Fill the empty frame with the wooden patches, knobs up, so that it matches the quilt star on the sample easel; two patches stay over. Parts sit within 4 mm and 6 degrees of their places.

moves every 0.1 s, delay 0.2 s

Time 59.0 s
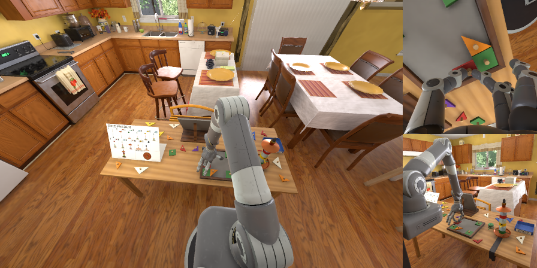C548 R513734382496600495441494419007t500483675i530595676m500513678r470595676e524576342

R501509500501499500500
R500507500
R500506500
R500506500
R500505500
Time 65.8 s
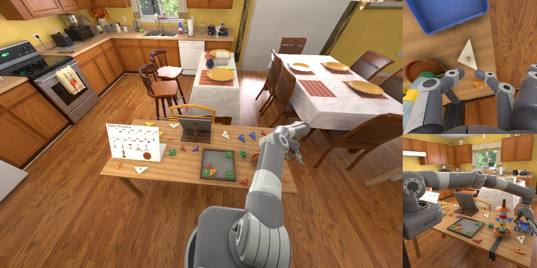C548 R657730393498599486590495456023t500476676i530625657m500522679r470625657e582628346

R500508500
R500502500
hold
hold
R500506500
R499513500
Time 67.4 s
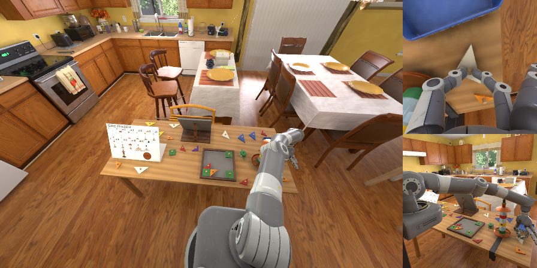C548 R657743393499599487590495457009t500482676i530625657m500515679r470625657e587639343

R500499500t500510496i500491508r500492506
R500494500t500510496i500492506m500485494r500492506
R499488500i500492506r500492506
R499481497500505500500i500492505r500492505
R498477493500512500500i500492505r500492505e487481508
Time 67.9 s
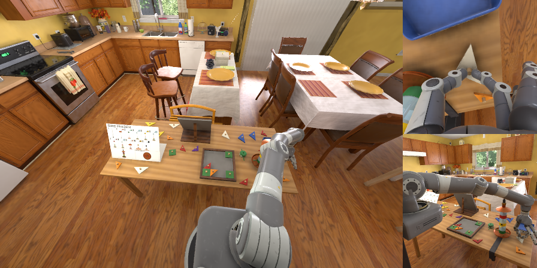C548 R657742393499599487590495457007t500482675i530616664m500513677r470616664e586638343

R496480483500526500500i500492505r500492505e485482510
R493486475500540500500i500492505r500492505e483483510
R492493470500546500500i500492504r500492505e483484508
R490497467500548500500r500493504e483489508
R487499464499548501500e481492507
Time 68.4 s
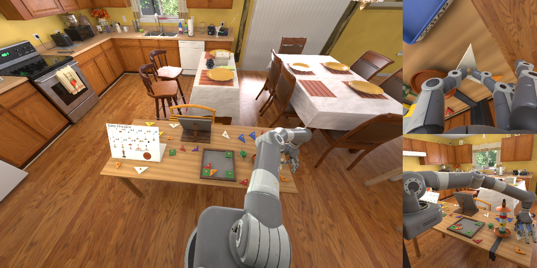C548 R655733386494599489567496426007t500482675i530604672m500513677r470604672e579628348

R483500461499547501500i500496502e478493509
R476500458499545500500
R469500456499542500500
R458500459499535501500
R447500465499526501500e452491507
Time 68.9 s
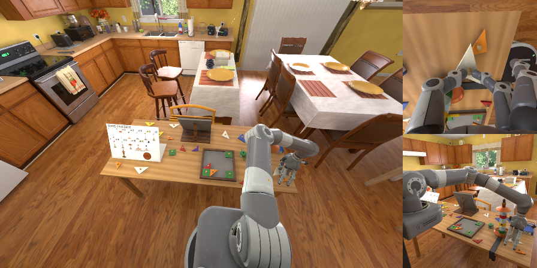C548 R646732366488599498482496402007t500482675i530596676m500513677r470597676e565622353

R438500478499514500500e443493505
R433500493e441490501
R433500506499496501500e441490497
R433501514499491501500e440491492
R434501521499488501500e442491488
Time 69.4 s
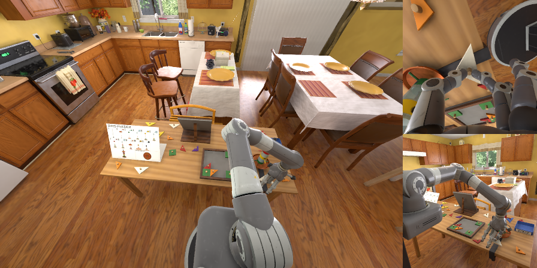C548 R613732351489599504444497417007t500482675i530595676m500513677r470597676e538616356

R435500524499486501500e445492485
R436499526499487501500e450493483
R437501525499489501500e451494480
R436501522500492501500e453495477
R434500518500495501500e455495474
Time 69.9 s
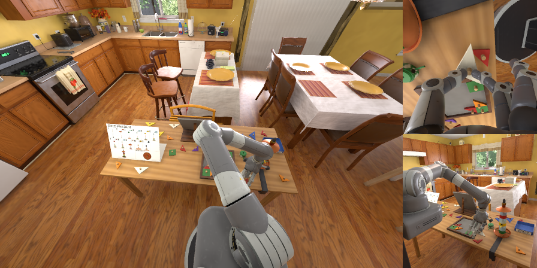C548 R580732362488599501462496408007t500482675i530595676m500513677r470597676e506612349

R435499510500499501500e454495470
R436500501500503500500
R445501492500505500500
R458502487500506501500
R476502488500505501500
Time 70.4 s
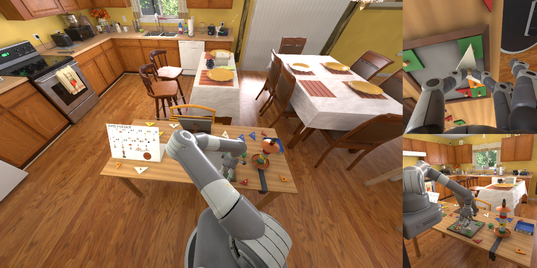C548 R545732370488599499467495406007t500482675i530595676m500513677r470597676e479610333

R488502493500503501500
R495502497
hold
R501500500
hold
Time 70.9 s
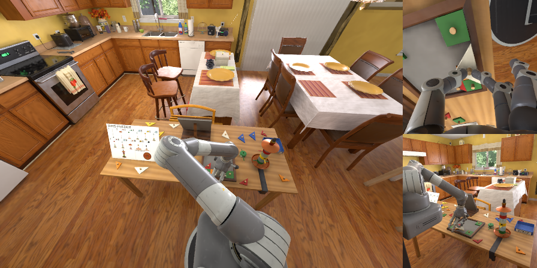C548 R531734365487599500460495408007t500482675i530595676m500513677r470597676e470608324

hold
R500505500
R500512500
R500513500
R500509500
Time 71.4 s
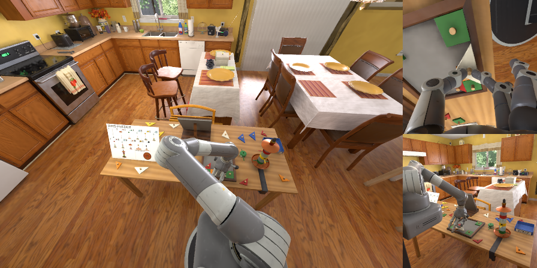C548 R531734365487599500460495408007t500482675i530595676m500513677r470597676e471609325

R500507500
R500506500
R500506500e498508499
R500505500501500499500
R500503500
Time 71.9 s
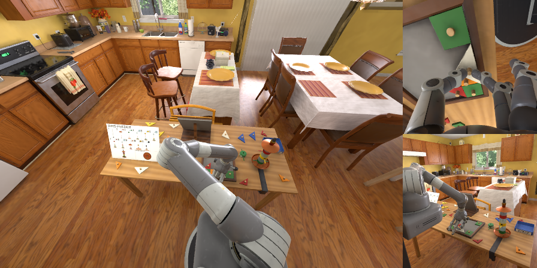C548 R531740365487599500460495408007t500482675i530595676m500513677r470597676e471613326

R500501499500500500500
R501500500
hold
hold
hold
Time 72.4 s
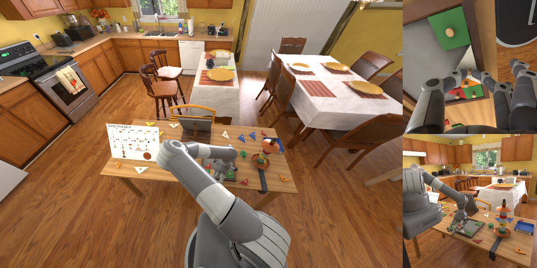C548 R531741365487599501460496408007t500482675i530595676m500513677r470597676e470615325

Rt500506498m500491497
Rt500501500m500498500
Rt500499500m500501500
Rt500497500m500502500
Rt500497499m500503499
Rt500497500
Rt500499500i500502499m500503500r500502499
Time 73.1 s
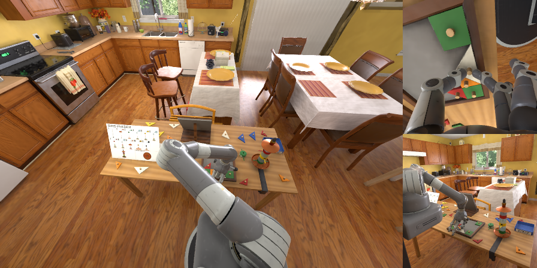C548 R531741365487599501460496408010t500481676i530595676m500515678r470597676e470615325

Ri500515491m500503500r500514492
R500498500t500497500i500519489m500504500r500517490
R500494500i500520488r500516490
R501489499i500516489r500513490
R503484498i500510492r500510492
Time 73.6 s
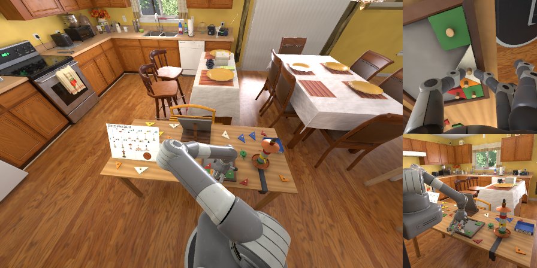C548 R531741365487599501460496408018t500478675i530606670m500519678r470608670e470615325

R508483496i500506495m500501501r500508493
R518486491500499500500i500505496
R530491485499498499500
R543496480499497499500t500500501i500502498e519500519
R553499478499496499500r500501499e529504527
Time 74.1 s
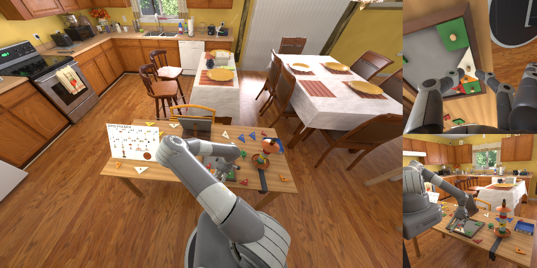C548 R536733363488599501461496408023t500476675i530622659m500522678r470623658e472608326

R558500479499496499500e536504531
R561500481499497498500e541506531
R562500483499497498500e544509529
R563500486499496498500
R564500490499496498500
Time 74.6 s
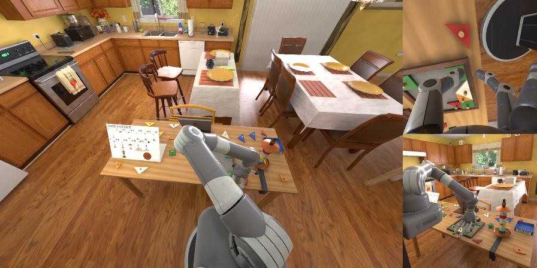C548 R564733352490599499467495406023t500476676i530624657m500522678r470625657e489610340

R564499493499497498500
R564499496499497498500e551511517
R564500500499496498500e551513513
R564500504500496497500e551512510
R564499507500497497500e550511506
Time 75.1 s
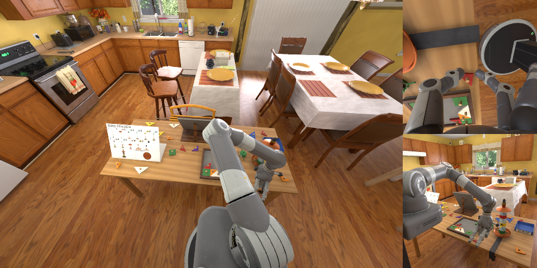C548 R599732346493600496474494404023t500476676i530624657m500522678r470625657e519614353

R562500510500497498500e550513503
R561501513500497498500
R559501517500496497500
R553505517500497497500
R542508516501498498500
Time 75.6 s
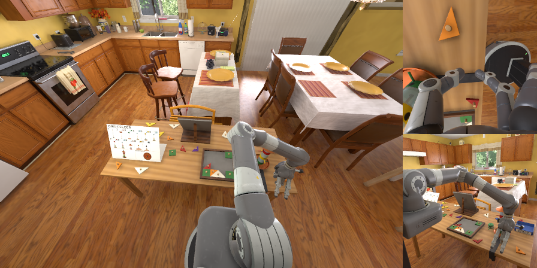C548 R635733350496600494481494402023t500476676i530624657m500522678r470625657e548622356

R530510512501498498500e524517495
R517510507
R506506504
hold
hold
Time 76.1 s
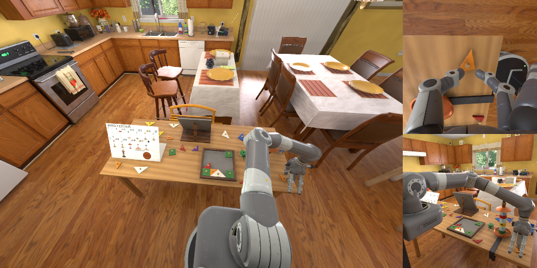C548 R655735357498600493485493401023t500476676i530624657m500522678r470625657e566628353

R499501500
hold
R500503500
R500509500
R500513500
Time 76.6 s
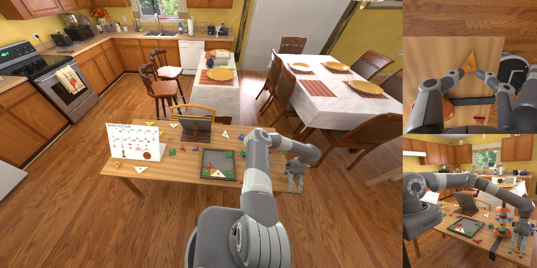C548 R656736357499600494485494401023t500476676i530624657m500522678r470625657e566629353

R500513501
R499510501t500506500m500494500
R499506500
R500503499t500506500m500494500
Rt500506500m500494500
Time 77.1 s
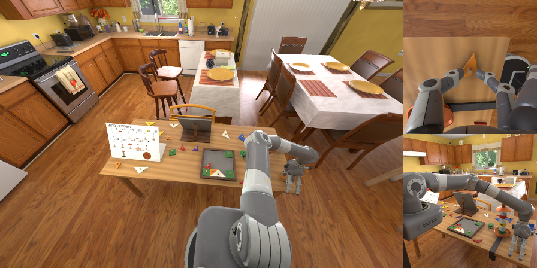C548 R656742358499600494485494401021t500477676i530624657m500521679r470625657e567632352

R500500500t500506500m500494500
Rt500503499m500496498
Rt500506497i500496503m500490495r500496504
Rt500506496i500493506m500489494r500493506
Rt500509496i500492506m500487495r500493506
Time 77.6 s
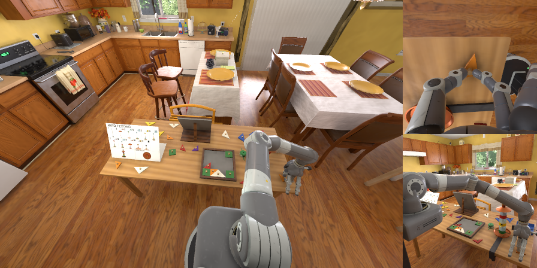C548 R656742358499600494485494401010t500483677i530624657m500516679r470625657e567632352

R500498500t500507498i500492506m500492498r500492506
R500493500i500492506r500492506
R499487500t500506498i500492505m500491497r500492506
R497481498i500492505r500492505
R491478495i500492505r500494504
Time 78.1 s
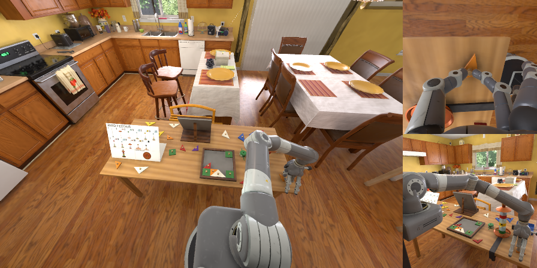C548 R656741358499600494485494401008t500483676i530614666m500515679r470615665e567632352

R481481489500501500500i500493504r500495503
R468486483500502500500t500506498i500494504m500490496r500495503e468486507
R455493478499503500500i500496502
R445498476499503500500t500507497i500496502m500488495r500496502
R439501478499503501500t500509497i500496502m500487495r500496502
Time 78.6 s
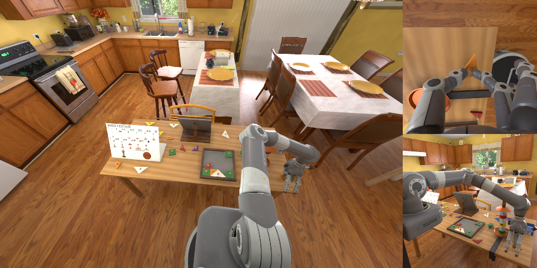C548 R647732353499600495483495402008t500483676i530602673m500515678r470605671e557623355

R437500483499503501500t500510496i500496502m500485494r500496502e446489498
R435500490499503501500t500511496m500484494r500495502e441493495
R434500497499503501500i500497501m500482493e439493491
R435500506499503500500t500512495r500496502e438493485
R436502513499503501500e440495481
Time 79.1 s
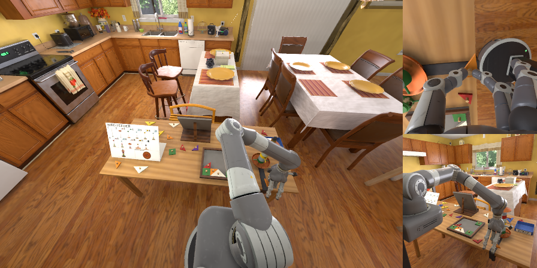C548 R614731343499600495478495403007t500484676i530597675m500514678r470599675e527616355

R438500522499503501500r500498501e445496478
R442499529500503501500
R446501535500503500500
R449500540500503500500
R453500544500503501500
